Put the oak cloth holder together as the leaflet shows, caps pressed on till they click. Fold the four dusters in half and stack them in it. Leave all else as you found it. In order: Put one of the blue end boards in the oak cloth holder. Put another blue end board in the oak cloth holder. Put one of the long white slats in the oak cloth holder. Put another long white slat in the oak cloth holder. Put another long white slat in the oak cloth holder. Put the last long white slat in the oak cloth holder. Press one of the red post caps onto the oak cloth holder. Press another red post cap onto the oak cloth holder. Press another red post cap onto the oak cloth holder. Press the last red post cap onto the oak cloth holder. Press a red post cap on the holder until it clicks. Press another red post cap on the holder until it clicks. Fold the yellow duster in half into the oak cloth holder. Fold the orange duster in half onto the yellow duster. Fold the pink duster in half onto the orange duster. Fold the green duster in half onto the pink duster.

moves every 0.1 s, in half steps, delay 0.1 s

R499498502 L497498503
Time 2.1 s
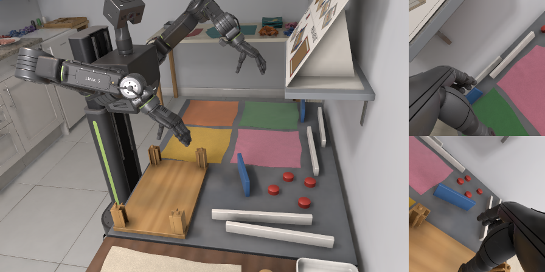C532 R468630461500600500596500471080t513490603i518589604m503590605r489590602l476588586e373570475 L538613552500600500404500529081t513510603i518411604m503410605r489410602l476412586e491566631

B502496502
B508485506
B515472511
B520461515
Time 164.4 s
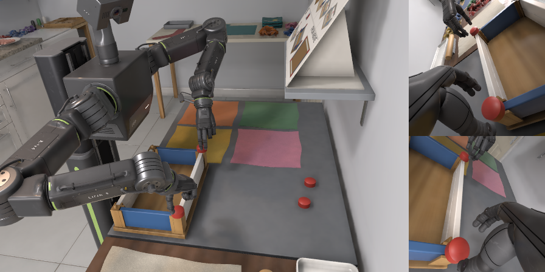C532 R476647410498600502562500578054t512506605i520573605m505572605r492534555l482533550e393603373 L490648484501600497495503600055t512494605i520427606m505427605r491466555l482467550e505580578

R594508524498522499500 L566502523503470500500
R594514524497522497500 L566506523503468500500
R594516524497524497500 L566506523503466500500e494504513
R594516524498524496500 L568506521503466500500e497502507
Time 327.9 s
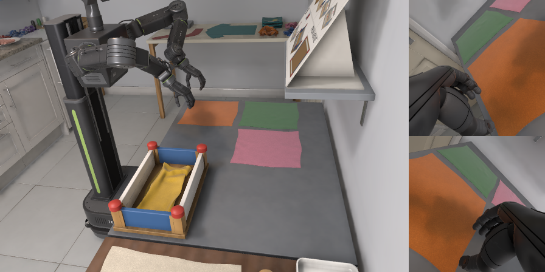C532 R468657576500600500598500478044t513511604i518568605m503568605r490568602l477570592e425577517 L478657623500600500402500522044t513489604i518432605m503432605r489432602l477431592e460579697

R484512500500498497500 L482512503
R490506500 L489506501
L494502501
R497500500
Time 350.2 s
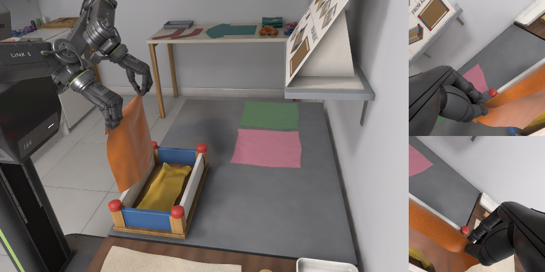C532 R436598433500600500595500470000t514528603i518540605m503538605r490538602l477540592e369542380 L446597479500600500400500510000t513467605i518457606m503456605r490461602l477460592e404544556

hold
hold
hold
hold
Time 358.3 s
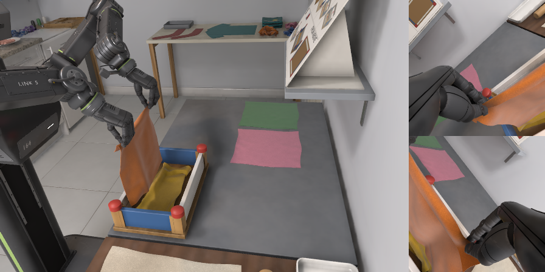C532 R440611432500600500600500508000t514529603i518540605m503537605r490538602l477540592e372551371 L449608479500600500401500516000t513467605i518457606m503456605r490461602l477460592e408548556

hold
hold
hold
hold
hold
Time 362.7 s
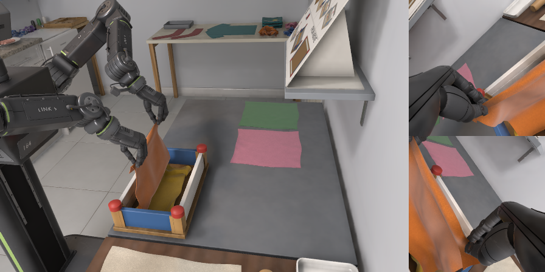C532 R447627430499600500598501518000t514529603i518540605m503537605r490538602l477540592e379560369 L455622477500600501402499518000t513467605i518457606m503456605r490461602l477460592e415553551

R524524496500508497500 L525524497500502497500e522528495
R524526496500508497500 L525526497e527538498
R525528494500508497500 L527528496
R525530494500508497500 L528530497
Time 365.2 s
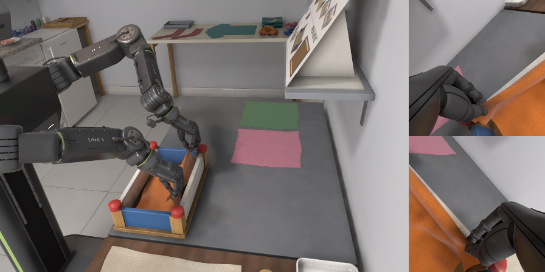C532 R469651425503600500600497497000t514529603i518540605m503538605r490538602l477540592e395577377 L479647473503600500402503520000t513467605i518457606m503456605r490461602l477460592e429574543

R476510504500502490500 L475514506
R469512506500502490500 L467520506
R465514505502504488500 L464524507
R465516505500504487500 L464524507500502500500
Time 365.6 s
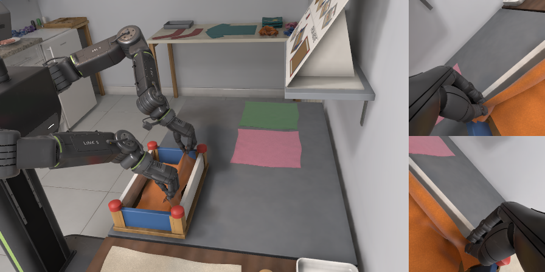C532 R466653426509600499600491496000t514529603i518540605m503537605r490538602l477540592e394578375 L475650473504600499402504520000t513467605i518457606m503456605r490461602l477460592e429575545

R465518505500504487500 L464524507
R467518506499502489500e498516490 L462524506e501508506
R467516506499502492500e499514494 L464524507e500506503
R469516506501502493500e501514498 L467522506
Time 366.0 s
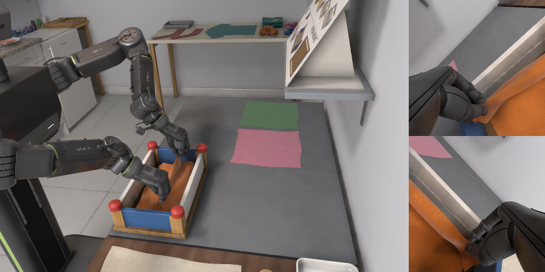C532 R460656427517599499598483494000t514529603i518540605m503537605r490538602l477540592e393582372 L468654474504600499402504521000t513467605i518457606m503456605r490461602l477460592e429577547

R471516505499502494500e499518494 L469520506499500502500
R472516506499502494500e499514494 L468520505500500503500
R472516506 L468520505
R472516506500502497500 L468520505500502503500e502524510
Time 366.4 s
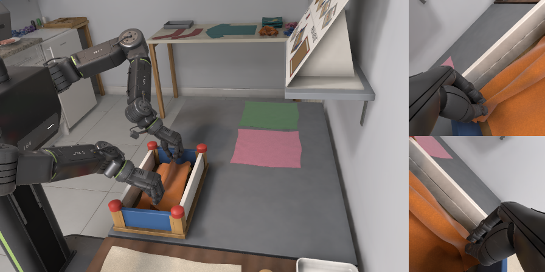C532 R455659428520598499598480493000t514529603i518540605m503537605r490538602l477540592e393584371 L463659476503600499402503521000t513467605i518457606m503456605r490461602l477460592e429579547

R473514504500502497500 L469518506500502503500e502532517
R473514504499502494500 L469518506e502530514
R475514506 L472516506500500503500
R478512505500502497500 L476514504
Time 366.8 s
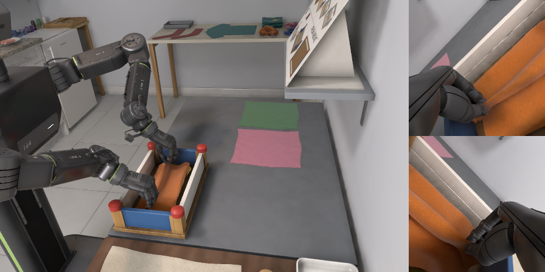C532 R451662429523597498597477491000t514529603i518540605m503537605r490538602l477540592e393587370 L457662477502600500402502522000t513467605i518457606m503456605r490461602l477460592e429583549

R483508502500502497500 L482512503
R488506503 L486508502
L492504501
hold
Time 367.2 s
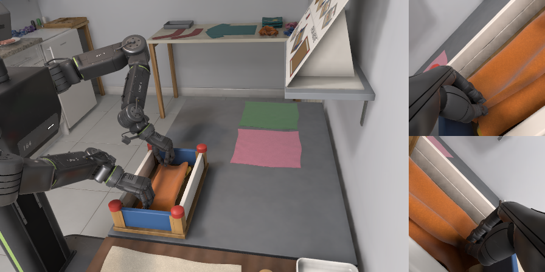C532 R448663430524597498597476491000t514529603i518540605m503537605r490538602l477540592e393589370 L455664477501600500402501521000t513467605i518457606m503456605r490461602l477460592e430585550

R497498500
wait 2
R500496500 L499496502
R500494500500500497500 L499494502500500497500
R500492500 L499490502499500494500
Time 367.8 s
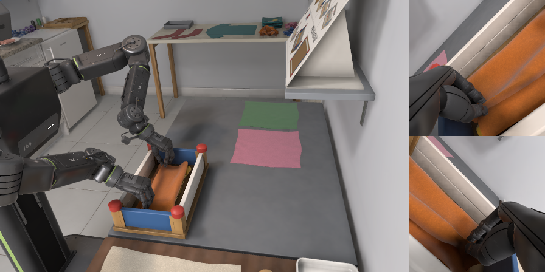C532 R448663430524597498597476491000t514529603i518540605m503537605r490538602l477540592e393589370 L454664477501600500402501521000t513467605i518457606m503456605r490461602l477460592e430585550

R500490500498500496500 L500488500498500493500
R500488500498500496500 L498488499498502493500
R500490500 L498490499499500494500
R500492500500500497500 L499492502501500496500
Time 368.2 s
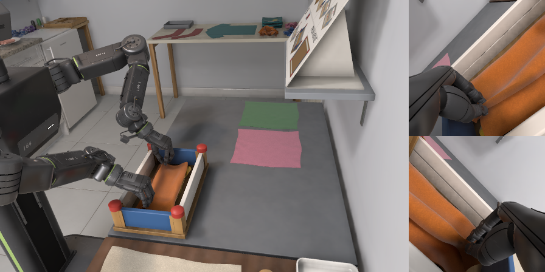C532 R448662430526596497596473491000t514529603i518540605m503537605r490538602l477540592e393589370 L455662477505600499403505522000t513467605i518457606m503456605r490461602l477460592e429585551

R498494499 L499494502501500496500
hold
R497498500501500498500
hold
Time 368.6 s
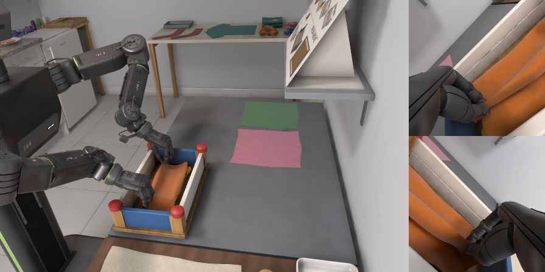C532 R449661429527596497596473491000t514529603i518540605m503537604r490538602l477540592e393589370 L455661477507600499403507522000t513467605i518457606m503456605r490461602l477460592e429585551

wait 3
Rt502523490i498486493m501495497r500501500l499502500 Lt503472486i498516493m501506497r499499500l499499500
Rt500512496i499498498m500505500r499508501l499506501 Lt501487494i499504498m501499499r499492500l498492501
Rt499498500i500512501m500513501r499514501l498515501 Lt500504499i500491500m500491500r499486500l499485500
Rt499493501i500516501m500515501r499516500l500515500 Lt499510499i500485500m500488500r500485501l500484500
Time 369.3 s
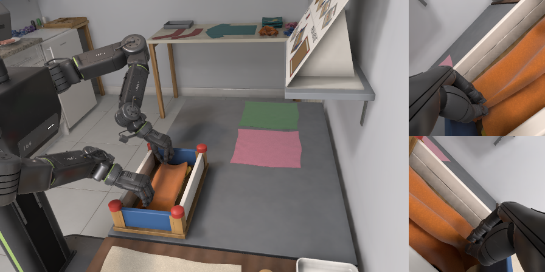C532 R449661430528596497596472491000t514529603i518541605m504539605r490540602l476541592e392589370 L455662477507600499403507522000t513468605i518457606m503455605r489460602l476458592e429585551

Rt499490502i500516500m500516500r501512500 Lt499513500i500485499m500489500r501491499
Rt499493501i500509500m500509500 Lt500510500i500491499m500494500r501493500l501494499
Ri500503500l501504500 Lt500504501i500498500
Lm500501500
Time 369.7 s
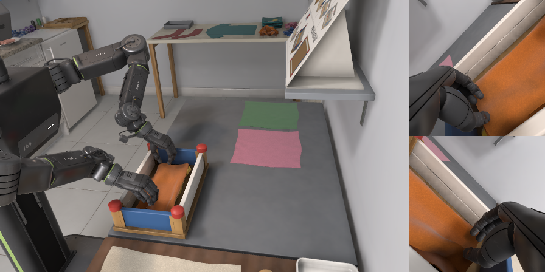C532 R449661430528596497596472491020t513523604i518556605m504555605r489555602l476556592e392589369 L455662477507600499403507522021t512477604i518443605m503443605r489446602l476443592e429585551

Ri500499500 Lt500499500r500499500l500499500
Li500501500
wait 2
R499494502499500502500 L500494500
R500490500500500503500 L500490500
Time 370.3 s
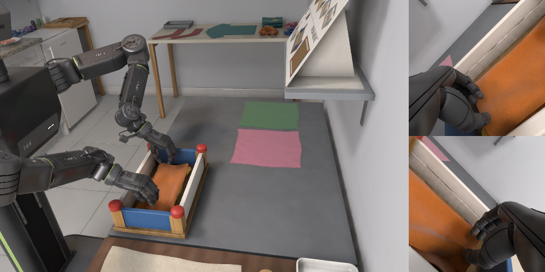C532 R449661429528596497596472491022t512522604i518557605m503557605r490557603l477559592e392589369 L455661477507600499403507522022t513478604i518443605m503444605r490443602l477441592e429585551

R502484501501500506500 L501484498499498502500
R502480501501502506500 L501480498
R500476500499502507500 L501476498499498502500
R500474500501504508500e499472504 L503474500
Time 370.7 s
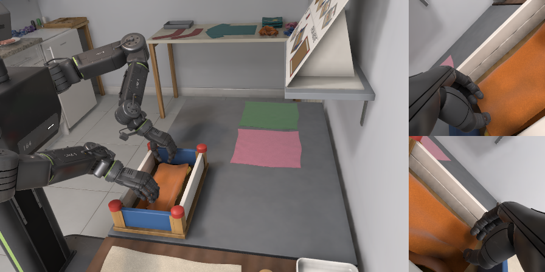C532 R449658430524597497596475490022t512522604i518557605m503557605r490557603l477559592e392587370 L455659477506600499402506521022t513478604i518443605m503444605r490443602l477441592e429584551

R503470500501504511500 L507468498500498503500
R506464499502506517500 L511460499501500506500
R508458499502508520500 L515454497501500506500e492468501
R508452499502510522500 L517452498501500506500
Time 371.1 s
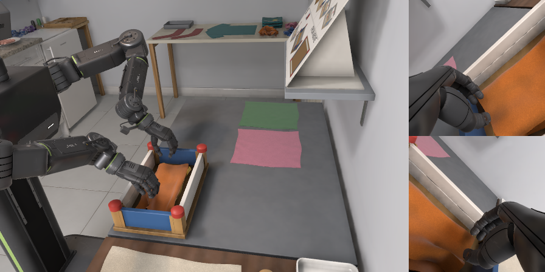C532 R450653429516599498598484487022t512522604i518557605m503557605r490557603l477559592e392581370 L457653477504600499402504520022t513478604i518443605m503444605r490443602l477441592e428580552

R507454501504508521500 L515456497502500504500
R506460499503508518500 L512462497502500504500
R503470500502506514500 L510472498
R503478500501504511500e499482507 L507478498
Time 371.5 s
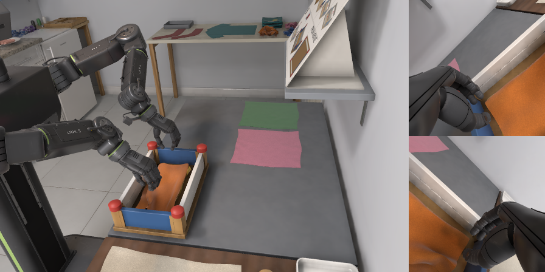C532 R451645429504600499598496481022t512522604i518557605m503557605r490557603l477559592e391575372 L460646476501600500402501520022t513478604i518443605m503444605r490443602l477441592e427575552

Re501490506
hold
R497498500
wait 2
R498510499502500504500
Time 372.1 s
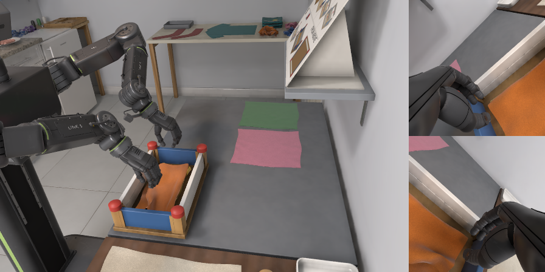C532 R451643429500600500598500480022t512522604i518557605m503557605r490557603l477559592e391573373 L461644476500600500402501520022t513478604i518443605m503444605r490443602l477441592e426574552

R498524499503500512500
R500542497504502521500
R501554498504500527500e520524513
R501560498507500529500e523528516
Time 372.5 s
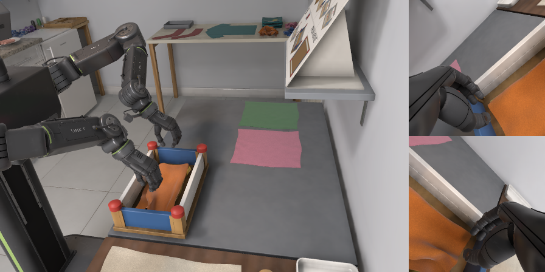C532 R451646429495600501598505480022t512522604i518557605m503557605r490557603l477559592e392575373 L461644476500600500402501520022t513478604i518443605m503444605r490443602l477441592e426574552

R501560498507500529500
R500556500507502526500
R498550499505500519500
R497538500501500511500
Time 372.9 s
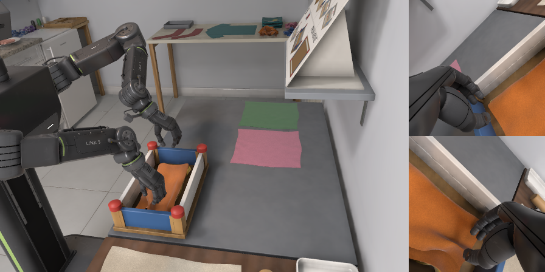C532 R451658429475597505595526480022t512522604i518557605m503557605r490557603l477559592e396580376 L461644476500600500402501520022t513478604i518443605m503444605r490443602l477441592e426574552

R494528501
R490520502
R486514502
R482508503
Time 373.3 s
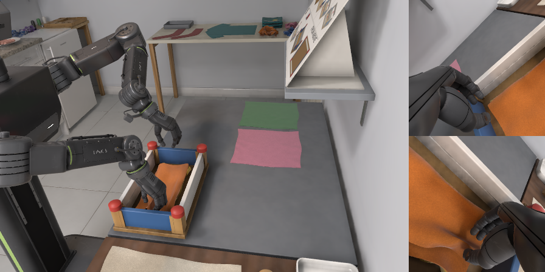C532 R450664429470595506593531481022t512522604i518557605m503557605r490557603l477559592e398584377 L461644476500600500402501520022t513478604i518443605m503444605r490443602l477441592e426574552

R479504504
R479500504
R478498502
R476496504
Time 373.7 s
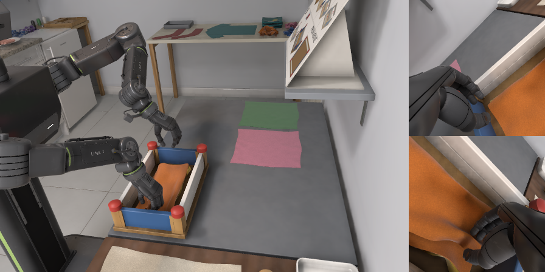C532 R447666430470595506593530481022t512522604i518557605m503557605r490557603l477559592e397584376 L461644476500600500402501520022t513478604i518443605m503444605r490443602l477441592e426574552

R478492505
R485484503500500497500e496486499
R490476502501500493500
R494470501499500492500
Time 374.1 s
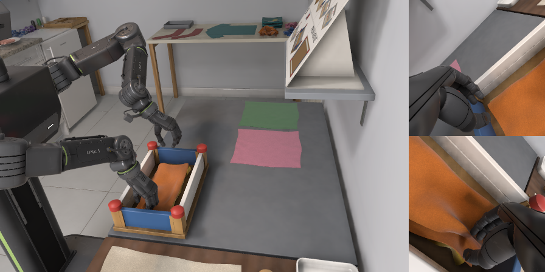C532 R444664430471595506593530481022t512522604i518557605m503557605r490557603l477559592e396583375 L461644476500600500402500520022t513478604i518443605m503444605r490443602l477441592e426574552

R497466500498500490500
R504458498496500486500
R510450498495500481500
R515444497496500476500
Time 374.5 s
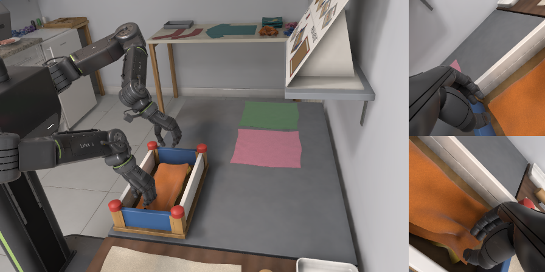C532 R444659430477597505595523480022t512522604i518557605m503557605r490557603l477559592e394580374 L461644476500600500402501520022t513478604i518443605m503444605r490443602l477441592e426574552

R518442497496500473500e487472497
R518446497496500476500
R515454497496500479500
R511466499497500485500
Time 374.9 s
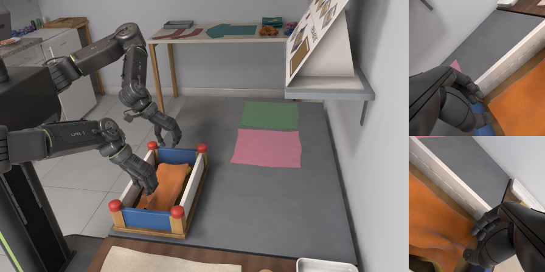C532 R447649429492600502598508480022t512522604i518557605m503557605r490557603l477559592e391575373 L461644476500600500402500520022t513478604i518443605m503444605r490443602l477441592e426574552

R506474499497500488500
hold
hold
hold
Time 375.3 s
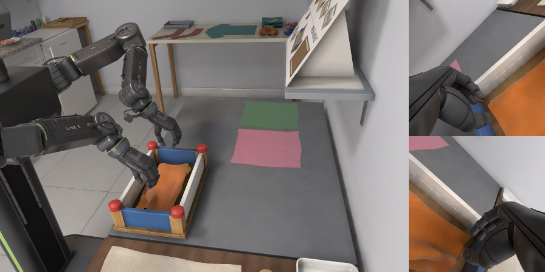C532 R449644429500600500598500480022t512522604i518557605m503557605r490557603l477559592e390573372 L461644476500600500402501520022t513478604i518443605m503444605r490443602l477441592e426574552

hold
B500502500
B501510500
R499498502 B503521500
L501500508499500502500 B504531500
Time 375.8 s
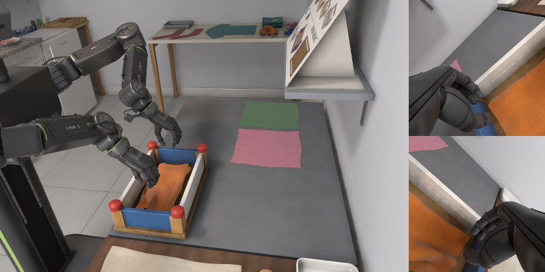C532 R450644430501600500598499480022t512522604i518557605m503557605r490557603l477559592e391573374 L461643477501600500402501520022t513478604i518443605m503444605r490443602l477441592e427574554

B505541501
B506549501
B507555500
L497498500 B508560500
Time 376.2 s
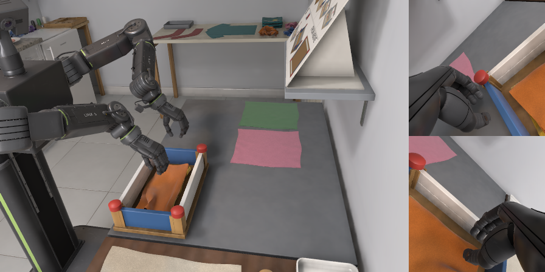C532 R456644447501600500598500480022t512522604i518557605m503557605r490557603l477559592e397573391 L467644494500600500402500520022t513478604i518443605m503444605r490443602l477441592e432574571

B509564501
B508565501
B508564500
B508561500
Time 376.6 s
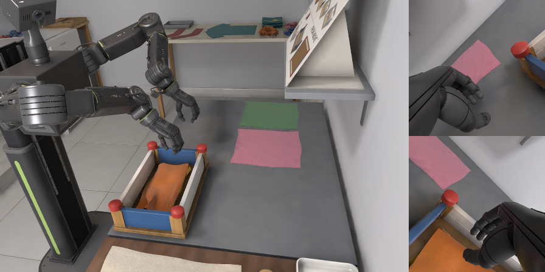C532 R465644474500600500598500480022t512522604i518557605m503557605r490557603l477559592e406573417 L476644520500600500402500520022t513478604i518443605m503444605r490443602l477441592e441574597

B507557501
B506550501
B506543500
B505534500
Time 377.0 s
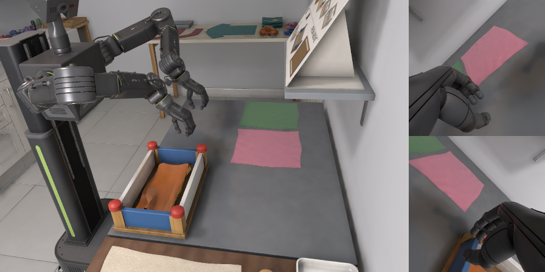C532 R474644498500600500598500480022t512522604i518557605m503557605r490557603l477559592e414573441 L485644545500600499402500520022t513478604i518443605m503444605r490443602l477441592e450574621

B503524500
B501513500
hold
hold
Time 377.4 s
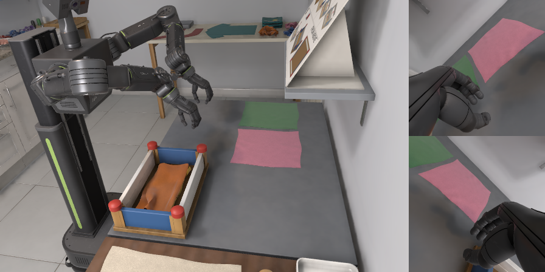C532 R478644509500600500598500480022t512522604i518557605m503557605r490557603l477559592e418573451 L488644556500600499402500520022t513478604i518443605m503444605r490443602l477441592e453574631

hold
hold
hold
hold
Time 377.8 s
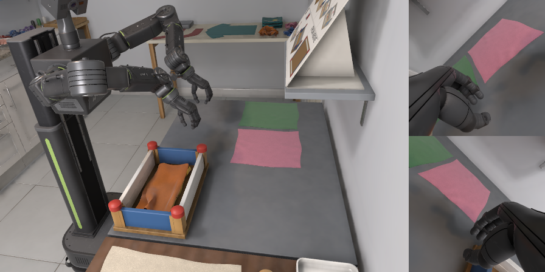C532 R477644508501600500598500480022t512522604i518557605m503557605r490557603l477559592e418573451 L488644555500600500402500520022t513478604i518443605m503444605r490443602l477441592e453574631

hold
hold
R512500494t500495500i500505500m500505500r500506500l500505500 L512500494t500506500i500495500m500494500r500495500l500494500
R529502490t500489500i500511500m500511500r500511500l500511500 L529502490t500511500i500489500m500489500r500489500l501491500
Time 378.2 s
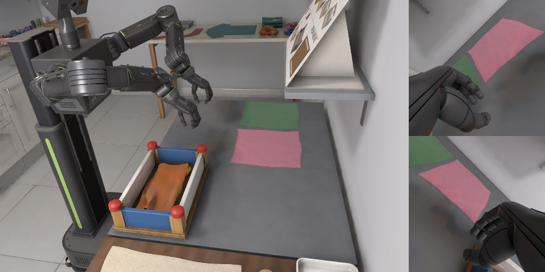C532 R477644508501600500598500480022t512522604i518557605m503557605r490557603l477559592e418573451 L488644555500600500402500520022t513478604i518443605m503444605r490443602l477441592e453574631

R552504483t500489500i500511500m500511500r500511500 L551504484t500511500i500489500m500489500r500489500l500489500
R567506477l500508499 L566506479500500497500
R577506475500500497500e520514516 L576506476t500504500e517512460
R580506474e522514520 L578508476e518514455
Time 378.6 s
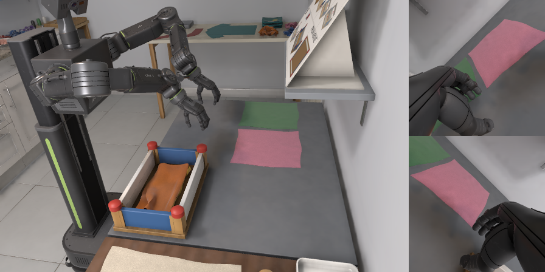C532 R485644506500600500598500480043t512511604i518568606m503568605r490568603l477569592e420575452 L496644553500600500402500520043t512488604i518432605m503433605r490432602l477431592e455576628

R580510474e525520523 L578510476500500497500e518518453
R577514475e528526525 L574516478e518524453
R569520478e526526526 L566520481
R559524484 L555524485498500496500
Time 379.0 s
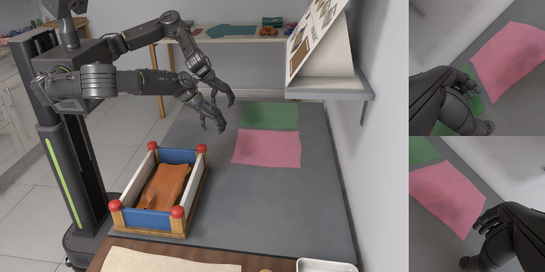C532 R500646501500600500598500480045t512510604i518568605m503569605r490568603l477571591e424578456 L511647548500600500402500520046t512490604i518432605m503432605r490431602l477430592e458579619

R548528488 L547528489
R544530489 L543530491
R542534493500500497500 L542534493500500497500
R542536493 L542534493
